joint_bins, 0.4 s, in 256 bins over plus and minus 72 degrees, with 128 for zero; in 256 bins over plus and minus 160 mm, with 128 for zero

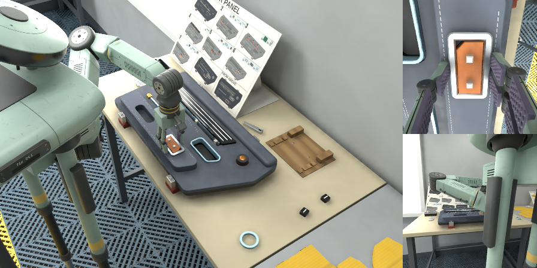R joints -49 107 70 141 64 89 14, 475 -127 917, 0 0 -100, -94 33 0, 51. Torso joints 619. Base. Camera -243 -817 1903, 57 45 -69, 62 -79 0

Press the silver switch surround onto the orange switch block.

128 128 127 127 127 129 128 141 129 128 128 128
